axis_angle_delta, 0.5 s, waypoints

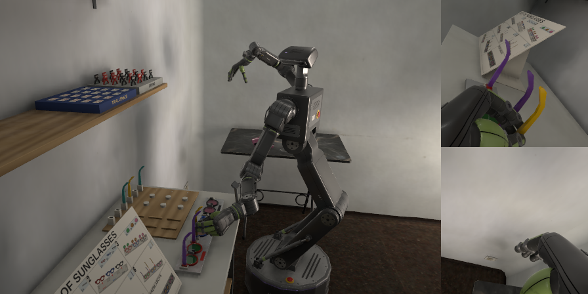R 480 -179 453, 0 0 -100, 100 0 0, 96, tips 15 -12 123, 21 106 124, 4 106 125, -13 107 122, -28 104 102. L 125 808 70, 87 38 -32, 39 -92 -4, 0, tips 15 -41 124, 23 -55 125, 6 -54 125, -11 -43 56, -22 -42 51. Base. Camera -491 1716 782, 47 -81 -34, -86 -50 1

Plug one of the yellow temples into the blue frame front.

left position: 0.1 -0.2 -0.4; rotation: 0.18 0.97 -0.17 0.6; thumb: 0.3 -4.0 -2.2; index: -0.5 2.1 -1.0; middle: -0.1 2.0 -1.3; ring: 0.0 0.0 0.0; little: 0.1 0.1 0.1
base: 0.0 0.0 0.0
